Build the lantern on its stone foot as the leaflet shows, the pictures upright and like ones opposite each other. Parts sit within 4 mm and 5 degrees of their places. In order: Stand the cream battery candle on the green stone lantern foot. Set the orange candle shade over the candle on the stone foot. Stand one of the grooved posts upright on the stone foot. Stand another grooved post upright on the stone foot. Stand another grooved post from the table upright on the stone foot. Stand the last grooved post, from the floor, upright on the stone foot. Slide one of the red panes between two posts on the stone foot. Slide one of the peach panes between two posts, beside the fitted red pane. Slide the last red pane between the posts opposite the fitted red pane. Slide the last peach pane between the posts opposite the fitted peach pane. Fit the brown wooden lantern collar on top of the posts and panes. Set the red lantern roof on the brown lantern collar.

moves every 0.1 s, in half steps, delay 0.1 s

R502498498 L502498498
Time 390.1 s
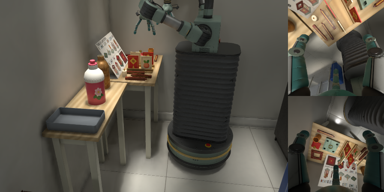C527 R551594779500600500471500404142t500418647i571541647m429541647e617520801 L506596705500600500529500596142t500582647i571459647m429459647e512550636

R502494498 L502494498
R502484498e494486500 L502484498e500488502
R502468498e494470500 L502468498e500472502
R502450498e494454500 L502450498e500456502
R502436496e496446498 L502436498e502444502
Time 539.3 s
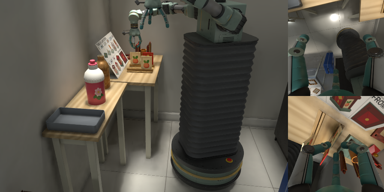C527 R484635747500600500516500599030t500477646i520512646m480512646e551563765 L515564599500600500481500598142t500582647i571459647m429459647e552518540

hold
hold
R504508500i501500500
R504524500t500504499i496497499m504497499
R504546498t500501500i499499500m501499500
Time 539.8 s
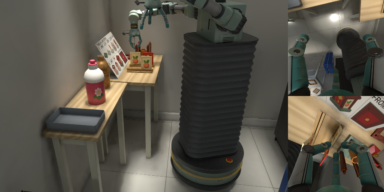C527 R484635747500600500516500599030t500477646i520512646m480512646e551563765 L515564599500600500481500598142t500582647i571459647m429459647e552518540

R502562498t500504499i495497498m505497498
R502560498t500499501i501500501m499501501
R502550498
R504528498
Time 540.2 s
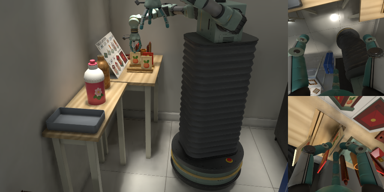C527 R484645747500600500516500599024t500479646i517510646m483510646e550566764 L515564599500600500481500598142t500582647i571459647m429459647e552518540

hold
hold
hold
hold
Rt500505500i496498500m504497500
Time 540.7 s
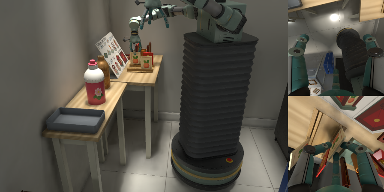C527 R484648747500600500516500599027t500478647i519511647m481511647e550568763 L515564599500600500481500598142t500582647i571459647m429459647e552518540

Rt500506500m505497500
Rt500506500i495497500
Rt500506500i495497500m505497500
Rt500506500i495497500m505497500
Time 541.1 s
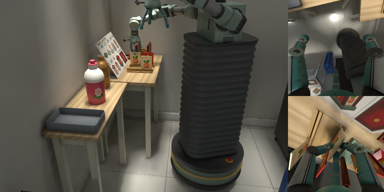C527 R484648747500600500516500599015t500485647i514508647m486508647e550568763 L515564599500600500481500598142t500582647i571459647m429459647e552518540

Rt500506500i495497500m505497500
Rt500506500i495497500m505497500
Rt500501499i495497499m501499499
Rt500500499i494496499
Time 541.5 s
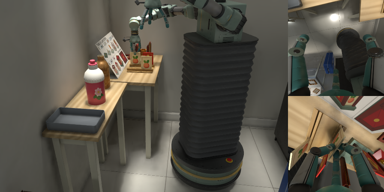C527 R484648747500600500516500599007t500490648i510507648m490507648e550568763 L515564599500600500481500598142t500582647i571459647m429459647e552518540

Ri494496499
Rt500508497i494495496m508495496
Rt500513494i488492491m514491492
Rt500516492i485489487m518489489
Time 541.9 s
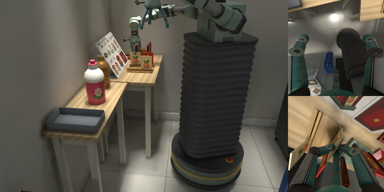C527 R484648747500600500516500599002t500490647i506506647m493506646e550568763 L515564599500600500481500598142t500582647i571459647m429459647e552518540

R502496498m515490490
Rt500515492i486490490m514490491
Ri487490490
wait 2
R502478498
R502458498
R502426498
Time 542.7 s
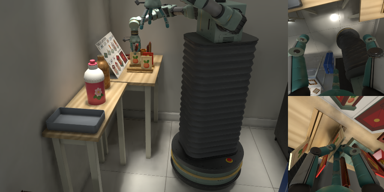C527 R484647747500600500516500599001t500491647i505505646m494505645e550567764 L515564599500600500481500598142t500582647i571459647m429459647e552518540

R504402498e506460506
R504376498
R504360500
R510352509498500500500
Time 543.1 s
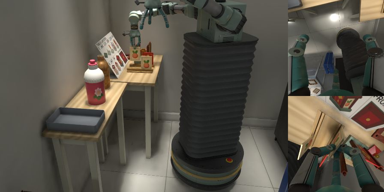C527 R484631747499600500516500599001t500491647i505505646m494505645e552560765 L515564599500600500481500598142t500582647i571459647m429459647e552518540

R519356525i488489491m513489491
R537378554496502500500
R556404579494504500500
R569438598494506500500i486490489m514490490
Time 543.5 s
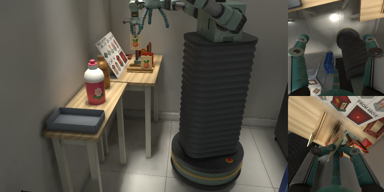C527 R487609752499600499516501599001t500491647i506505646m494505646e558554769 L515564598500600500481500598142t500582647i571459647m429459647e552518540

R571464600494506500500
R556490581496504500500
R539504554
R521506527
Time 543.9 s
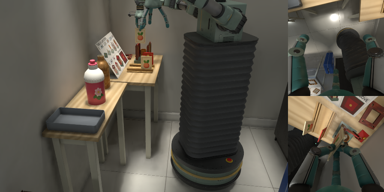C527 R496604766499600495519505598001t500491647i505505646m494505645e567555773 L515564599500600500481500598142t500582647i571459647m429459647e552518540

R509502511500500500500
hold
hold
hold
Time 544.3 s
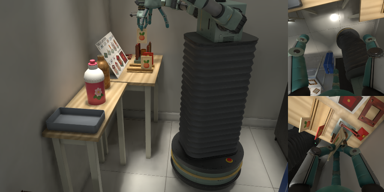C527 R498605770499600495519505598001t500491647i505505646m494505645e569556774 L515564599500600500481500598142t500582647i571459647m429459647e552518540

hold
hold
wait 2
R504506496498500498500
R506514496
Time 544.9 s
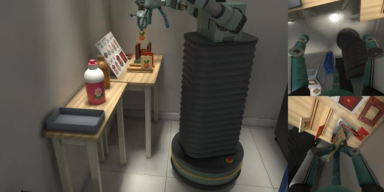C527 R498605770499600495519506598001t500491647i505505646m494505645e569556774 L515564599500600500481500598142t500582647i571459647m429459647e552518540

R506522498498502498500
R504522498
R502516498
hold
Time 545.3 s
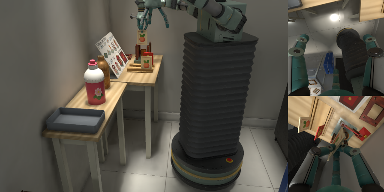C527 R499609770500600494520506598001t500491647i505505646m494505645e569557774 L515564599500600500481500598142t500582647i571459647m429459647e552518540

hold
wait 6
R504498498
R504502500500498498500
R504504500
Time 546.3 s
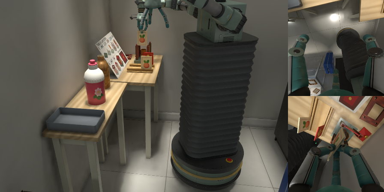C527 R499610770500600494520506598001t500491647i505505646m494505645e569557774 L515564599500600500481500598142t500582647i571459647m429459647e552518540

R502506498
R502506498
R502508498
R502506498
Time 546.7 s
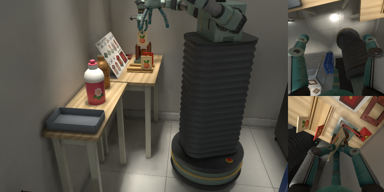C527 R499611770501600494519506598001t500491647i505505646m494505645e569557774 L515564599500600500481500598142t500582647i571459647m429459647e552518540

hold
hold
hold
hold
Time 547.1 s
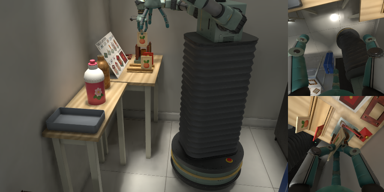C527 R499613770501600494519506598001t500491647i505505646m494505645e569557774 L515564599500600500481500598142t500582647i571459647m429459647e552518540

R504512498
R504530498
R504556498
R502576498
R502592498
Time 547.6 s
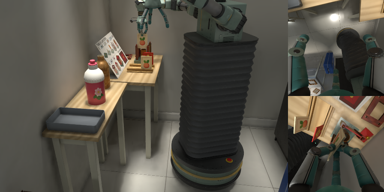C527 R499617770501600494519506598001t500491647i505505646m494505645e569558774 L515564599500600500481500598142t500582647i571459647m429459647e552518540

R502598498
R502592498
R504580498
R504560498
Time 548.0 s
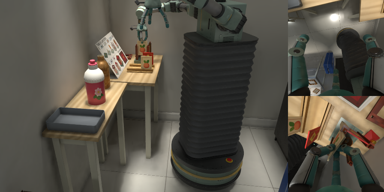C527 R499633770502600494519506598001t500491647i505505646m494505645e568561773 L515564599500600500481500598142t500582647i571459647m429459647e552518540

R504540498
R502520498
hold
hold
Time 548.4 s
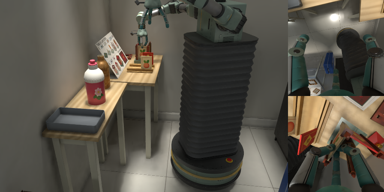C527 R499642770501600494519506598001t500491647i505505646m494505645e566563773 L515564599500600500481500598142t500582647i571459647m429459647e552518540

hold
Rt500511494i490492493m511492493
Rt500504498i496497498m504497498
R502496498t500499500i501500500m499500500
R502494498t500498500i502501500m498501500
R502490498t500497500i503502500m497502500
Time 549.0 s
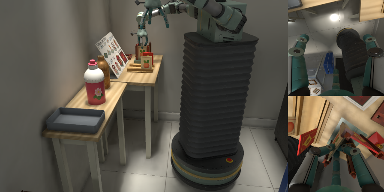C527 R499642770501600494519506598003t500489647i507506646m493506646e566563773 L515564599500600500481500598142t500582647i571459647m429459647e552518540

R502482498t500496500i503502500m496502500
R502460498t500488499i512506500m488506500
R506438494t500490499i511505500m490505500
R516424471m492503501
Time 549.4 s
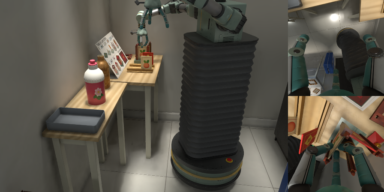C527 R499639770501600494519506598018t500481647i513509646m486509646e567562773 L515564599500600500481500598142t500582647i571459647m429459647e552518540

R529426440504498500500m496501501
R541442406506496502500
R551464385508496502500i501500500
R553494383508496500500
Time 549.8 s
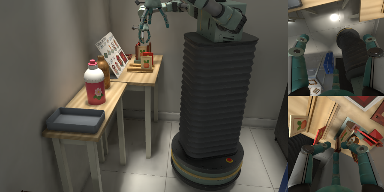C527 R503628760500600496518504598029t500476646i519512646m481511646e571560775 L515564599500600500481500598142t500582647i571459647m429459647e552518540

R548518397506496500500
R532536430504496500500
R518542461502498500500
R509532484
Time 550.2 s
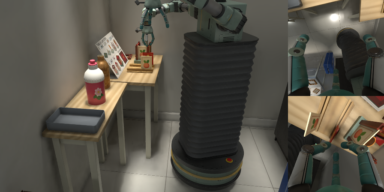C527 R510631745500600500516500599030t500476646i520512646m481511646e573561775 L515564598500600500481500598142t500582647i571459647m429459647e552518540

hold
hold
hold
hold
hold
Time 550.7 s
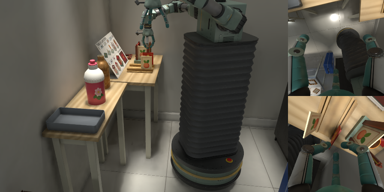C527 R510635744500600500516500599030t500476646i520512646m481511646e572561775 L515564599500600500481500598142t500582647i571459647m429459647e552518540

hold
R502510498t500501500i498498499m502499499
R502526494t500505498i493495497m508496497
R502548492t500501499i498498499m503498499
R502562492t500506498i493496497m507496497e474506493
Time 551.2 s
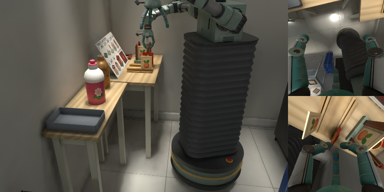C527 R510638743500600500516500599021t500479645i516509644m485509645e571562775 L515564599500600500481500598142t500582647i571459647m429459647e552518540

R502560494t500499501i501501501m499500501
R502548496t500504499i496498498m504497498
R502528498t500497502i505503503m494503503
Rm495503502
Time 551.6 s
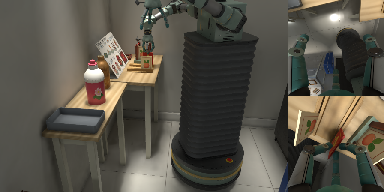C527 R510647743500600500516500599017t500481645i514508644m487507644e569563774 L515564599500600500481500598142t500582647i571459647m429459647e552518540

R504502498
hold
hold
hold
Rt500505500i496497500m504498500
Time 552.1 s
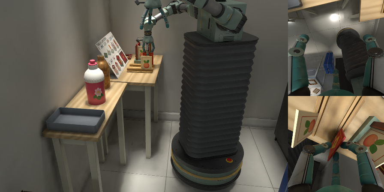C527 R510648743500600500516500599027t500478647i519511647m482511646e569563773 L515564599500600500481500598142t500582647i571459647m429459647e552518540

hold
Rt500505500i495497500m504498500
Rt500505500i495498500m504498500
Rt500505500i495498500m504498500
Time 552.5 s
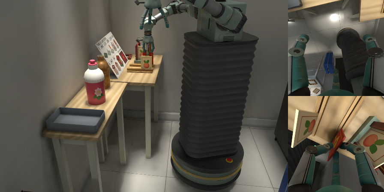C527 R510648743500600500516500599017t500484647i515508647m485509647e569563773 L515564599500600500481500598142t500582647i571459647m429459647e552518540

Rt500505500i495497500m504497500
Rt500505500i495497500m504497500
Rt500505500i495497500m504497500
Rt500500499i494496499m501500500
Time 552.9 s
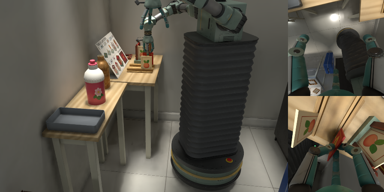C527 R510648743500600500516500599007t500489647i510506648m489506647e569563773 L515564599500600500481500598142t500582647i571459647m429459647e552518540

Rt500502499i496497499m502499499
Rt500507497i493494495m507495496
Rt500512495i487491491m513492492
Rt500515492i484489487m516490489
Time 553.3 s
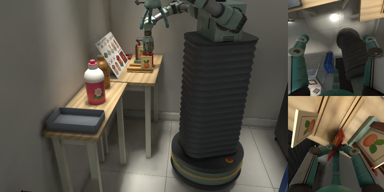C527 R510648743500600500516500599003t500489647i506505647m492506646e569563773 L515564599500600500481500598142t500582647i571459647m429459647e552518540

Ri486489489m514491491
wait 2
R502478498
R502458498
R502426498500510500500
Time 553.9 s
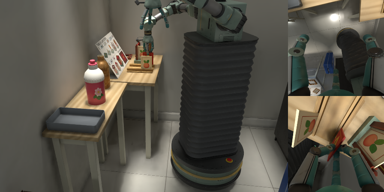C527 R510646743500600500516500599001t500490647i505505646m494505645e569563774 L515564599500600500481500598142t500582647i571459647m429459647e552518540

R502402498500522500500
R502376498500538500500i486490490m514491491
R502358500500550500500
R503352510498564502500
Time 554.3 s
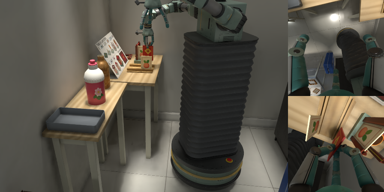C527 R510631743500600500529501596001t500490647i505505646m494505645e572561775 L515564599500600500481500598142t500582647i571459647m429459647e552518540

R505356526498576502500
R507376548498586502500
R510398569498590502500
R513426587498592502500
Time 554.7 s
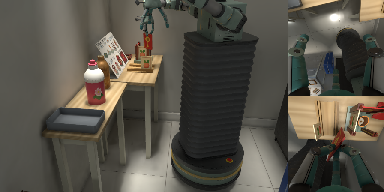C527 R510609748498600499566502575001t500490647i505505646m494505645e576558776 L515564599500600500481500598142t500582647i571459647m429459647e552518540

R514446601498594502500
R514460609500594502500e526508505
R514468609500594502500e520508505
R512486601500590502500e516512503
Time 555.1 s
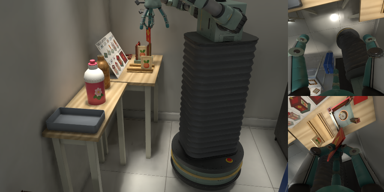C527 R512600765496600499595504530001t500490647i505505646m494505645e581558777 L515564599500600500481500598142t500582647i571459647m429459647e552518540

R511504587500582502500e512510503 Le498502506
R509524561502562502500
R506534532502542502500
R503528510
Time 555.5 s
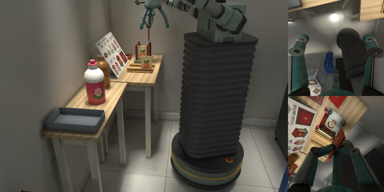C527 R513602778495600500599505487001t500490647i505505646m494505645e585560778 L515564599500600500481500598142t500582647i571459647m429459647e552518540

hold
hold
hold
R504496498500500500500
hold
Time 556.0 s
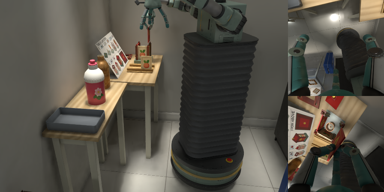C527 R513605779495600501598505481001t500490647i505505646m494505645e586561778 L515564599500600500481500598142t500582647i571459647m429459647e552518540

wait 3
R504506496
R506514496500500502500
R506522496
R504522498
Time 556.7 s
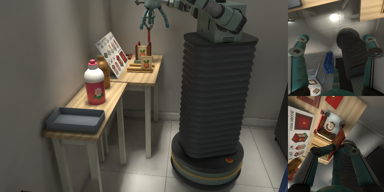C527 R514607779494600501598506481001t500490647i505505646m494505645e587561779 L515564599500600500481500598142t500582647i571459647m429459647e552518540

R504516498
hold
hold
hold
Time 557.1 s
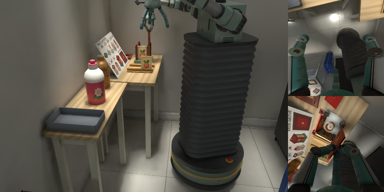C527 R514609779494600501598506481001t500490647i505505646m494505645e588561779 L515564599500600500481500598142t500582647i571459647m429459647e552518540

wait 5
R502498500
R500500500
R500504500
R500506498
R502508498
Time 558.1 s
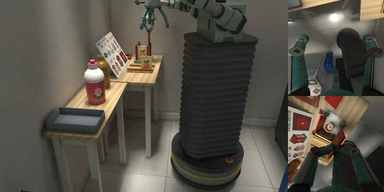C527 R514610779494600501598506481001t500490647i505505646m494505645e588561779 L515564599500600500481500598142t500582647i571459647m429459647e552518540

R502508498
R502506498
hold
hold
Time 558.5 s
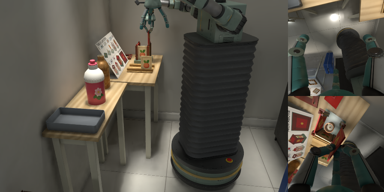C527 R514612779494600501598506481001t500490647i505505646m494505645e588561779 L515564599500600500481500598142t500582647i571459647m429459647e552518540

hold
R504512498
R504530498
R504556498
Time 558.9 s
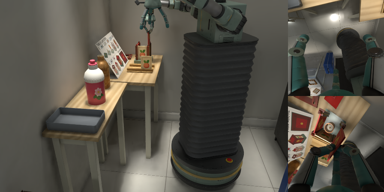C527 R514613779494600501598506481001t500490647i505505646m494505645e588561779 L515564599500600500481500598142t500582647i571459647m429459647e552518540

R502576498
R502592498
R504598498
R504592498
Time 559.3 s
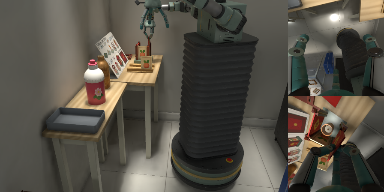C527 R514629779494600501598506481001t500490647i505505646m494505645e587562779 L515564599500600500481500598142t500582647i571459647m429459647e552518540

R504580498
R502560498
R502540498
R502520498
